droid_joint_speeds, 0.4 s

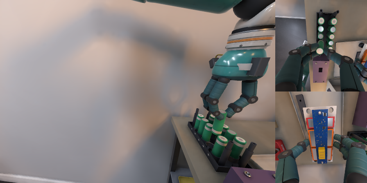R joints 101 61 -98 93 101 -70 -68, 504 -220 110, 0 -1 -100, -47 88 0, 62, tips 0 -39 145, 12 40 146, -12 40 147. L joints 108 31 -91 84 -79 73 11, 477 -23 137, 3 -2 -100, 46 -89 4, 9, tips 0 13 144, 12 -14 146, -12 -13 146. Torso joints 474. Base. Head 33 20. Camera 186 51 267, 79 51 -34, 54 -84 0

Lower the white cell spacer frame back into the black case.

[0.00, 0.00, 0.00, 0.00, 0.00, 0.00, 0.01, 0.63, 0.000, 0.000, 0.000, 0.000, 0.000, 0.000, 0.000, 0.000, 0.000, -0.15, 0.00, -0.08, 0.07, -0.18, -0.21, 0.07, 1.00, 0.000, 0.000, 0.000, 0.000, 0.000, 0.000, 0.000, 0.000, 0.000, 0.000, 0.000, 0.000, 0.000, 0.00, 0.00]
